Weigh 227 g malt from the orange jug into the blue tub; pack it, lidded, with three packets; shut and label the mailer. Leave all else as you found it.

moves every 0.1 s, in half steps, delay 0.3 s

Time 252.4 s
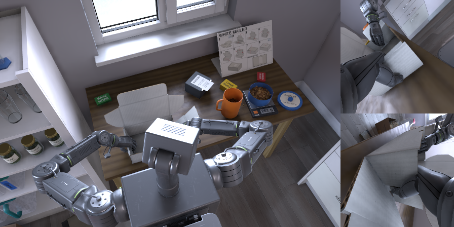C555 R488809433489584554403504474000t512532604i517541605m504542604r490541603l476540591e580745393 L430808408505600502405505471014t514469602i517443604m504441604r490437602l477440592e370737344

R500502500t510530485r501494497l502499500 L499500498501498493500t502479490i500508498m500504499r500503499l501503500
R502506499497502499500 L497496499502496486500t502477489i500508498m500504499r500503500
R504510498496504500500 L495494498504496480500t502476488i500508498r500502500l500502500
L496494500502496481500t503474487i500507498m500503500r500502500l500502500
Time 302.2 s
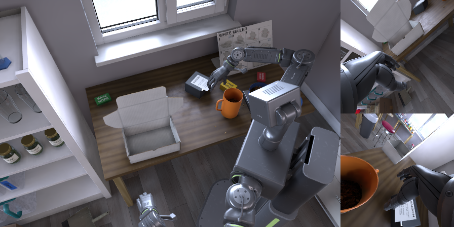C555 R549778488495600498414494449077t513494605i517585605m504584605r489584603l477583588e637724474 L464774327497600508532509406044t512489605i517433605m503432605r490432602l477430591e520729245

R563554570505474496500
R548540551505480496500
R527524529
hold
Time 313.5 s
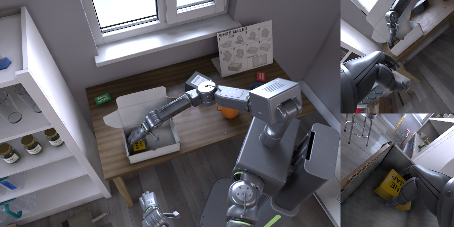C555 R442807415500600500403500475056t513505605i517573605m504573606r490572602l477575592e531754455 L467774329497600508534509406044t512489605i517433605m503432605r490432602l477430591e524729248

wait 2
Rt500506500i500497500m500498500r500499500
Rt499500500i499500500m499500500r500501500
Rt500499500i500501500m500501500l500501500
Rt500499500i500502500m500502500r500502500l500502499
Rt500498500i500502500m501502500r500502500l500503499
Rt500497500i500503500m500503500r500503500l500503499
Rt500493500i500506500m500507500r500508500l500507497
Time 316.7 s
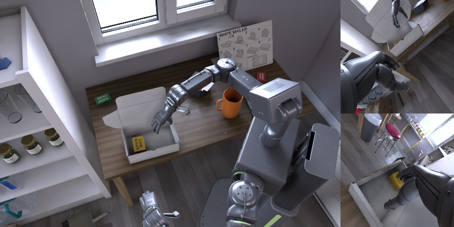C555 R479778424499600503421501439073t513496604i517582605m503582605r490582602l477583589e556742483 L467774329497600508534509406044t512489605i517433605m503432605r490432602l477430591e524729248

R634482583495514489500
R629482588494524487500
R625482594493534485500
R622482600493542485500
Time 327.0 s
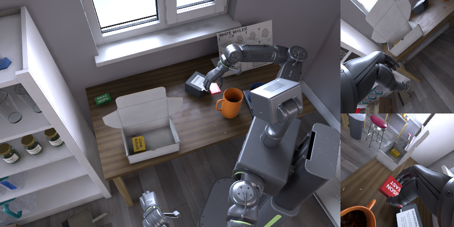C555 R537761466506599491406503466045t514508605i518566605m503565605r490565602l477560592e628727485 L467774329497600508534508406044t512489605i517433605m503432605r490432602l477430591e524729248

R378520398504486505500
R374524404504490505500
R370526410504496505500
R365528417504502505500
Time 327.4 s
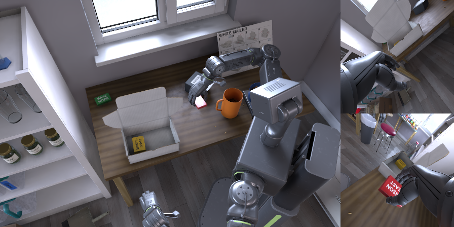C555 R517763447507599492412503453045t514508605i518566605m503565605r490565602l477560592e600732493 L467774329497600508534508406044t512489605i517433605m503432605r490432602l477430591e524729248

R362530425504508505500t499513499r499498499
R359532433504512505500
R356532441505518506500e370510428
R353532449505522506500e379508420
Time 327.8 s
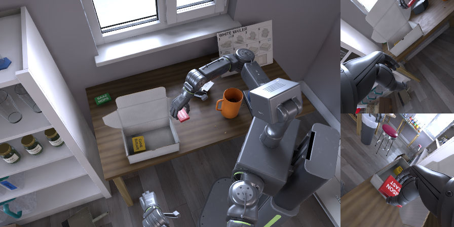C555 R495768432506600495414503449045t514508605i518566605m503565605r490564602l477560592e571736490 L467774329497600508534508406044t512489605i517433605m503432605r490432602l477430591e524729248

R351532455506526508500e386502412
R352534461506528508500
R360538468506530508500
R392554477505524506500
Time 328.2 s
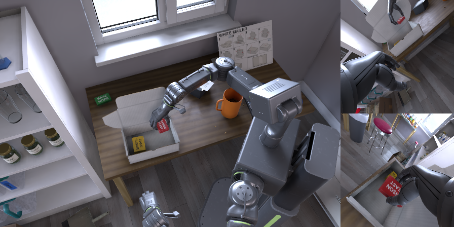C555 R470773421505600497410503457045t514508605i518566605m503565605r489564602l477560592e548738478 L467774329497600508534509406044t512489605i517433605m503432605r490432602l477430591e524729248

R431572488504516505500
R466582498
R486584504502504504500
R498572505t498513499r501498500
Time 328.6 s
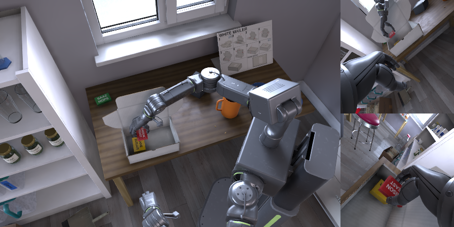C555 R446780415502600499404501472045t514508605i518566605m503565605r489564602l477560592e532740462 L467774329497600508534509406044t512489605i517433605m503432605r490432602l477430591e524729248

R502556504
R503542501
R503536501
R503524501
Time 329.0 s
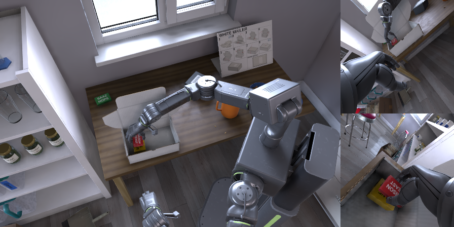C555 R442794414501600500403501475045t513508605i518566605m503565605r489564602l477560592e530747457 L467774329497600508534509406044t512489605i517433605m503432605r490432602l477430591e524729248

hold
hold
hold
R503500501
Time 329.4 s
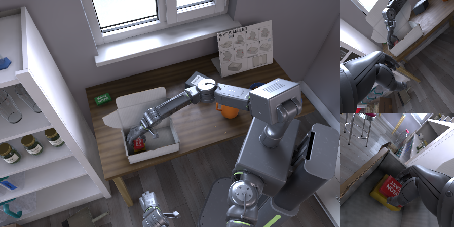C555 R441801414500600500403500475045t513507605i518565605m503565605r490565602l477560592e530750456 L467774329497600508534509406044t512489605i517433605m503432605r490432602l477430591e524729248

hold
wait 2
Rt500512499i500495500m501496499r500498500 L510506473497510499500t500501500i500499500m500499500r500498500l500499500
Rt500505500i500498500m500498500r500499500 L517516441493522499500t500507500i500493500m500493500r500493500l501495500
R503500501t500499500i500501500m500501500r500501500 L524530405491534500500t500512500i500488500m500488500r500488500l501491499
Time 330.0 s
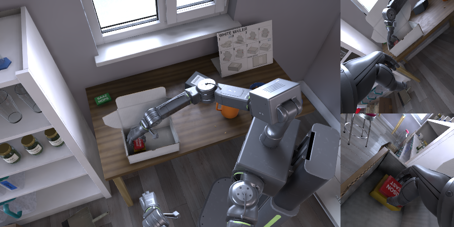C555 R441801414500600500403500475045t512507605i518565605m503565605r490564602l477560592e530750456 L467774329497600508534509406044t512489605i517433605m503432605r490432602l477430591e524729248

Rt500499500l500501500 L530536380492540502500t500514500i500487500m500486500r500487500l500490498
Rt500499500i500502500m500502500r500502500l500503500 L535538362501536511500i500491500m500491500l500494498
R503494501t500498500i500502500m500502500r500503500l500504500 L538534354510526517500l500495498e610514484
R503470501t500496500i500505500m500505500r500505500l500506500 L545524349520504524500e632526494
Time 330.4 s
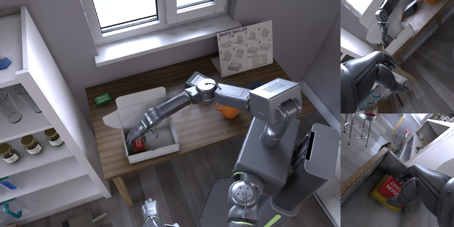C555 R441801414500600500403500475048t513506605i518566605m503566605r489565602l477560592e530750456 L470778318498600505521505402061t512497605i518424606m503424605r490423602l477423591e529729247

R504438500t500495500i500508500m500509500r500510500l500513500 L549510349526482523500e643538504
R511402499503498501500t500498500 L553494352523464516500e637530514
R525384502505492502500 L556484355515454504500e615512519
R562406511515472504500t500501500l500503499 L558476358506450493500
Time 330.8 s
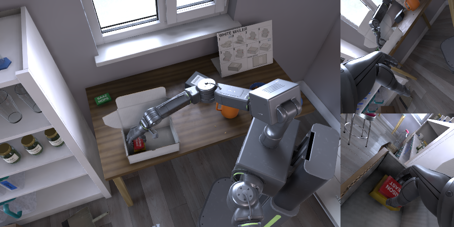C555 R441799414500600500403500476055t513503605i518570605m503569605r489569602l477566592e530750456 L476783293489599512508513401075t512504605i518417606m503417605r490417602l477417588e547731244

R603446523523454507500t500501500l500502499 L557470361500448485500
R634480532530442508500t500501500 L556466364494448478500
R647496537530438508500e593484591 L553466372491450476500
R651500540529442504500 L544470391489458476500
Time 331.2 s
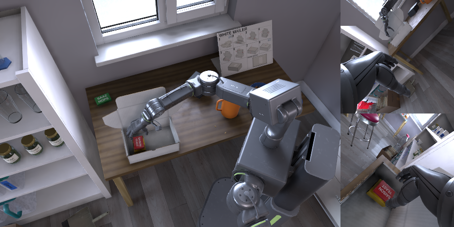C555 R447782415498600505406500467061t512502605i518575605m503576605r489576602l477576591e531742461 L485780269482597517533523408075t512505605i518417606m503417605r490417602l477417588e568734247

R651500545525448502500 L534478416492470482500
R648496553520458500500 L520486449492482488500
R643492561514466498500
R638486570508480494500
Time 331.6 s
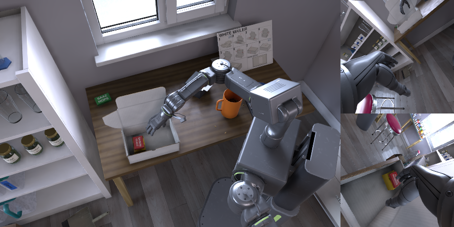C555 R471780422488597520422504437061t512502605i518575605m503576605r489576602l477575592e546739477 L493775248491599510559513420075t512505605i518417606m503417605r490417602l477417588e576727250

R636482578502492490500
R628476586493506485500
R622472591488518484500
R614470599483530482500
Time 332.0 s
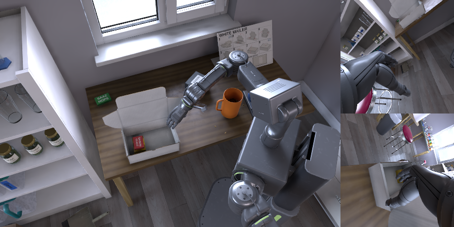C555 R495779433484595526435510425061t512502605i518575605m503576605r489576602l477575592e568737489 L495774243494600507563509423075t512505605i518417606m503417605r490417602l477417588e577725250

R609468606480540481500
R603466613476550481500
R600466615473556480500
R599470617472560482500
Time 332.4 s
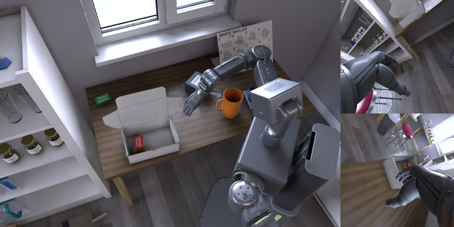C555 R516774448495598520428510432061t512502605i518575605m503576605r489576602l477575592e594733493 L495774243494600507564509423075t512505605i518417606m503417605r490417602l477417588e577725250

R599476619474560486500e620488455
R604482619478558490500e613494445
R607490616483552497500e608498439
R612502609489542505500e604500430
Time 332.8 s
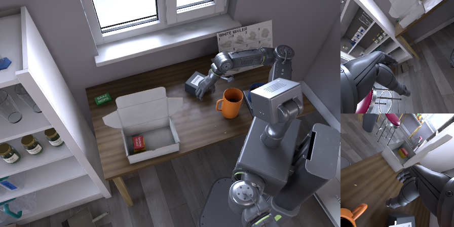C555 R533769467509600504410510457061t512502605i518575605m503576605r489576602l477575592e619730489 L495774243494600507564509423075t512505605i518417606m503417605r490417602l477417588e577725250

R618514602496532511500e601502422
R623524593505520520500e596506413
R619530581511510524500e584516415
R600530564515502524500e563522427 Le500502500
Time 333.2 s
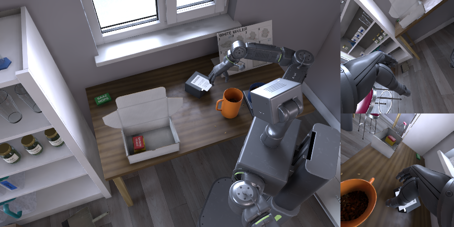C555 R551767486509599491402507483061t512502605i518575605m503576605r489576602l477575592e638729479 L495774243494600507564509423075t512505605i518417606m503417605r490417602l477417588e577725250

R577526546513500518500 L500500500
R544516528510498511500
hold
hold
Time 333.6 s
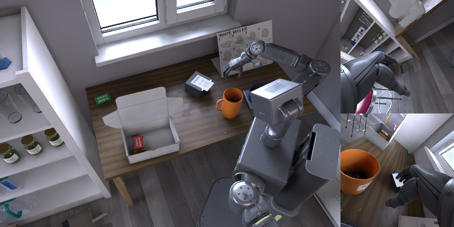C555 R570772500494600496401494489061t512502605i518575605m503576605r489576602l477575592e653731465 L495774243494600507564509423075t512505605i518417606m503417605r490417602l477417588e577725250

hold
hold
hold
hold
L498500501
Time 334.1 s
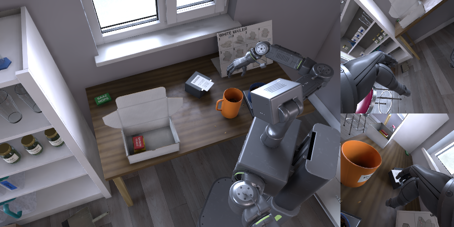C555 R573773502491600499401491488061t512502605i518575605m503576605r489576602l477575592e656733461 L495774243494600507564509423075t512505605i518417606m503417605r490417602l477417588e577725250

R498500501
L496502502
hold
L498500501
R498500501
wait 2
B503503494
B509507484
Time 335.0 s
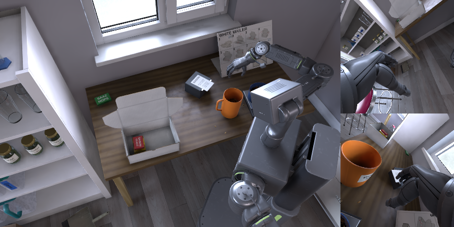C555 R573773502491600499401491488061t512502605i518575605m503576605r489576602l477575592e656733461 L495774243494600507564509423075t512505605i518417606m503417605r490417602l477417588e577725250

B516512472
B522516461
B528520451
B533524442
